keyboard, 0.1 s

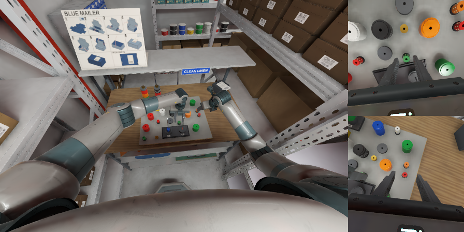R 215 664 546, -13 88 46, 96 0 27, 66. L 38 739 492, 0 100 0, 100 0 1, 45. Base. Head -5 54. Camera 798, 0 81 58, 100 0 0

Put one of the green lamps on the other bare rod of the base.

R> d5 r1 w8 k1 e1
